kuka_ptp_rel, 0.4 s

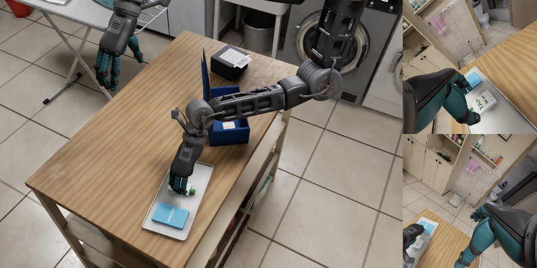R joints 51 47 -51 132 39 -98 63, 466 -147 1258, 0 0 -100, 100 0 0, 96, tips 15 -12 123, 21 106 124, 4 106 125, -13 107 122. L joints 13 5 -46 84 -13 -68 54, 479 3 914, -6 -1 -100, -100 -7 6, 58, tips 15 -10 124, 21 -83 125, 4 -83 125, -13 -84 122. Torso joints 750. Base. Camera 983 370 1837, -56 -33 -76, -49 87 -1

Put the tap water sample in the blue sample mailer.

R: PTP_REL {A1 -0.01, A2 0.00, A3 -0.03, A4 -0.09, A5 -0.08, A6 0.11, A7 -0.05}
L: PTP_REL {A1 1.68, A2 -3.76, A3 -0.28, A4 -6.91, A5 -3.22, A6 0.77, A7 5.39}
L: GRIP(57.8)
